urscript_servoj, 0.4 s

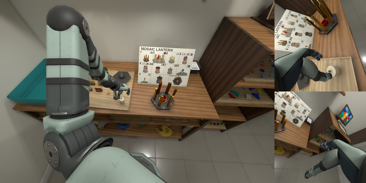R joints 169 53 58 123 79 -21 -25, 404 -252 422, 1 0 -100, 100 0 1, 81, tips 13 -10 103, 18 89 104, 3 90 105, -11 90 102. L joints 139 24 -27 125 -24 10 -57, 404 343 105, -11 9 -99, -93 34 13, 55, tips 13 -5 104, 20 -73 106, 5 -73 105, -9 -34 55. Torso joints 738. Base. Head 33 53. Camera 115 41 684, 51 33 -80, 55 -84 0
servoj([2.9514, 0.9236, 1.0074, 2.1497, 1.3783, -0.3693, -0.4303]) # right
rq_move(0) # right
set_thumb([0.013, -0.010, 0.103]) # right
set_index([0.018, 0.089, 0.104]) # right
set_middle([0.003, 0.090, 0.105]) # right
set_ring([-0.011, 0.090, 0.102]) # right
servoj([2.4297, 0.4239, -0.4775, 2.1775, -0.4242, 0.1752, -0.9991]) # left
rq_move(81) # left
set_thumb([0.013, -0.005, 0.104]) # left
set_index([0.020, -0.073, 0.106]) # left
set_middle([0.005, -0.073, 0.105]) # left
set_ring([-0.009, -0.034, 0.055]) # left
set_torso([0.738])
set_base([0.000, 0.000, 0.0000])
set_head([0.5779, 0.9198])

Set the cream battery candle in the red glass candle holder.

servoj([2.9507, 0.9227, 1.0072, 2.1494, 1.3783, -0.3688, -0.4302]) # right
servoj([2.3042, 0.5172, -0.4687, 2.1249, -0.4639, 0.2346, -1.0857]) # left
set_thumb([0.013, -0.006, 0.104]) # left
set_base([0.000, 0.000, -0.0003])
